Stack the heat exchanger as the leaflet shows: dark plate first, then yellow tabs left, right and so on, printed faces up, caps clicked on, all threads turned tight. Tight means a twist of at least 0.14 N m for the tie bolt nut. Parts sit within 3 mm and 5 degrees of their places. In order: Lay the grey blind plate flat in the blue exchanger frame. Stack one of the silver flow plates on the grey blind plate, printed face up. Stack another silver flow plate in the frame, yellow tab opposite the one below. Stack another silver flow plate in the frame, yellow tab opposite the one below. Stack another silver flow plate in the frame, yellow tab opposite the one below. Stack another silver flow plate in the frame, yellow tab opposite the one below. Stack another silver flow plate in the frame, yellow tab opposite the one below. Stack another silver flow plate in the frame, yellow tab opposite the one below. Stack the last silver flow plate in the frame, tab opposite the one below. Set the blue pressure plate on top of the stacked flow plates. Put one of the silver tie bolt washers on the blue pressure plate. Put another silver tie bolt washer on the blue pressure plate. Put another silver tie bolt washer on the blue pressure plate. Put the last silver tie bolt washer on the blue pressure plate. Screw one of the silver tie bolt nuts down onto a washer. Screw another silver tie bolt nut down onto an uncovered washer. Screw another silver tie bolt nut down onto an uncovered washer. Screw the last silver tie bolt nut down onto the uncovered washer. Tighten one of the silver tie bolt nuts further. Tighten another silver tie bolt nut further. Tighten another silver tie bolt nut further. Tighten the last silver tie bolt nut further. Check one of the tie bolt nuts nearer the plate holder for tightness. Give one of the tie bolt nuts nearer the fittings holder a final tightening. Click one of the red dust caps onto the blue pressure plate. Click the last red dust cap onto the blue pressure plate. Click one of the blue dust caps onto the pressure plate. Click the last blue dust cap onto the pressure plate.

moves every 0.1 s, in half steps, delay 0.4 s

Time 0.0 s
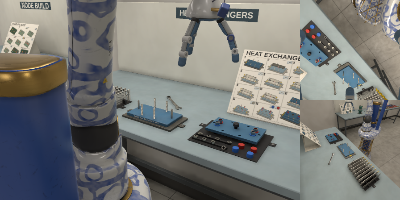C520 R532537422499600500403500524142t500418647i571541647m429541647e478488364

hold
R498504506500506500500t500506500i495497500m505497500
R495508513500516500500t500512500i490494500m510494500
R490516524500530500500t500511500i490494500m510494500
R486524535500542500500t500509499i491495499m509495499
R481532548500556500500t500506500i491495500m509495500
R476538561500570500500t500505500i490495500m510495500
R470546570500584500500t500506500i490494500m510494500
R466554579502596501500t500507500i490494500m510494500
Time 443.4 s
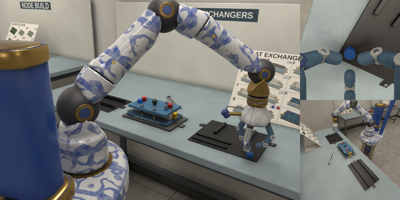C520 R579616441500600500560500580026t500478633i518510632m482510633e508513445

R500500500500500500500
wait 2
R498510499
R497522501
R497524501
R500518500
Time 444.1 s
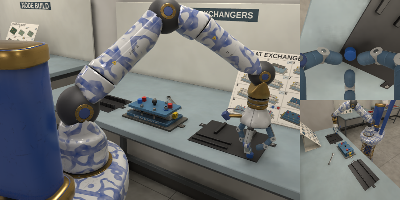C520 R579616441500600500559500581026t500478633i518510632m482510633e509514445

R500510500
hold
R498500499
hold
Rt500503500i498499500m503499500
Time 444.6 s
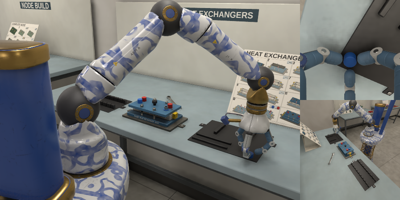C520 R579621441500600500559500581026t500478633i518510632m482510633e510516445

Rt500506500i496498500m505498500
hold
Rt500504500i496498500m504497500
Rt500504500i496498500m504497500
Rt500500499i498499499m502499498
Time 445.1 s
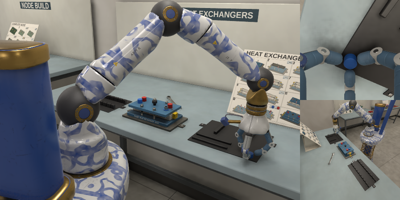C520 R578621441500600500559500581025t500479633i518510632m482510633e510516445

Rt500502497i496498497m505497496
hold
R500500500t500504498i495497497
R499488502m505498498
R496472505t500505498
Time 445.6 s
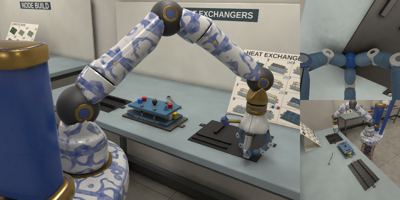C520 R579621441500600500559500581016t500485633i515508633m487508633e510516445

R483446517i494496496m506497496
R470426531t500505497i493495495m507496495
R450418551t500506497i492495495m508495495
R432424568
R418450582t500507496i490494494m509494494
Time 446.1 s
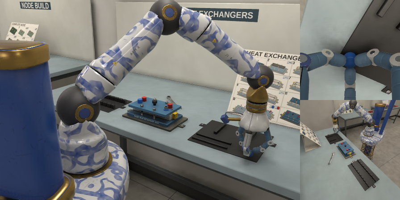C520 R578618442500600500559500581015t500485632i514508632m487508633e509514445

R409480593i490494493m510494493
R403498599t500508494i489494492m511493492
R401500596
R402500595
R403500597
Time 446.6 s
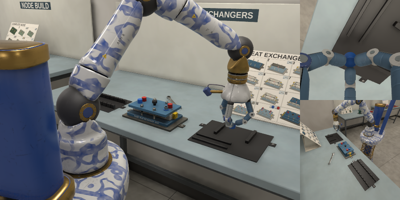C520 R564600456501600500559500581015t500485633i514508632m487508633e492501447

R403500597
R404498595
R413500584e459500522
R426502572
R446504554
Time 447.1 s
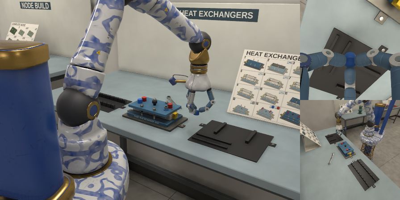C520 R538600482501600499559500581015t500485633i514508633m487507633e475496451

R464506535
R481504520
R493502508
hold
Rt500508495i489492492
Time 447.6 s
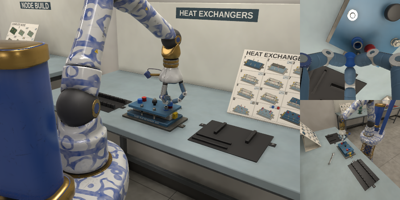C520 R517600503501600499559500581015t500485633i514508633m487507633e466496457

hold
hold
R500506500t500512492i485491488m515491488
R500514500t500513491i483490486m517490486
R500516500
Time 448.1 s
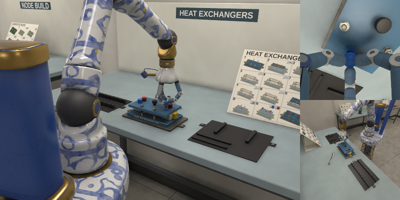C520 R514601506500600499559500581015t500485633i514508633m487507633e465497458

R500514500i482490486
R500514500
R498518499
R499518497
R501520498
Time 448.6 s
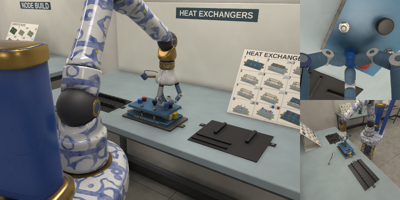C520 R514603506500600499559500581015t500484633i515507632m488507633e465497459

R500522500
hold
hold
R500510500t500510494i486493491m514492491
R500504500t500504498i495497497m505497497
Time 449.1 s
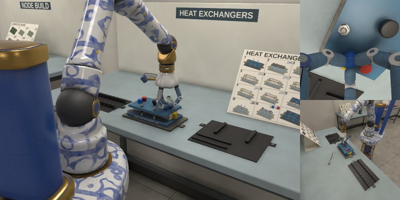C520 R514606506500600500559500581015t500485632i515507632m487508632e466498460

R501498498t500499500i500500501m500500501
R501496498t500498500i501501500m499501500
R500492500t500497500i502501500m498501500
R500486500t500497500i502501500m497502500
R500470500t500494500i505503500m494504500
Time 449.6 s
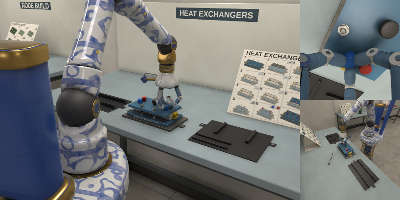C520 R514606506500600500559500581015t500484632i515507632m487507632e466498460

R501456496t500489501i509506500m490506500
R511456483t500490501i508506500m490506500
R522462466i506505500m493504500
R535458445
R542452433t500499499
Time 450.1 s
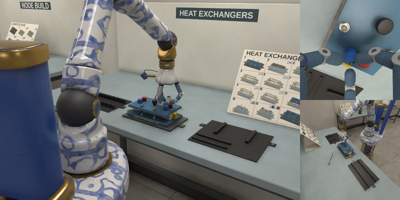C520 R514601506500600500559500581025t500479632i519509632m483510632e465497458

R544450427
R543452431
R533460444
R524470460
R513484479
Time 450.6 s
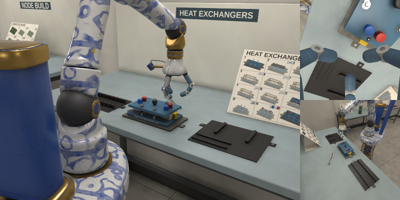C520 R522589493500600500559500581044t500470633i526515632m474515632e465492448

R505496493
hold
hold
hold
hold
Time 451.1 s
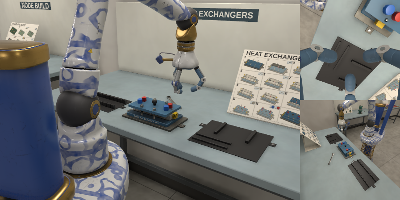C520 R528581482500600500559500581044t500470632i526515632m474515632e466489440

hold
hold
hold
hold
hold
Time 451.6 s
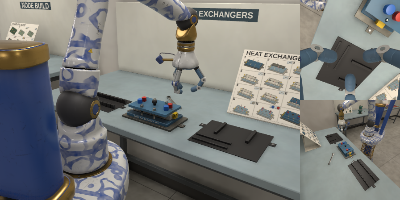C520 R528581482500600500559500581044t500470632i526515632m474515632e466489440

hold
hold
hold
hold
hold
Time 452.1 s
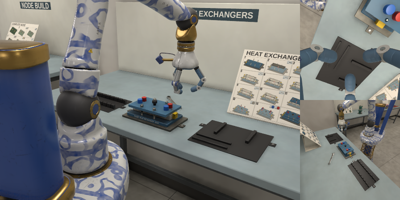C520 R528581482500600500559500581044t500470632i526515632m474515632e466489440

done
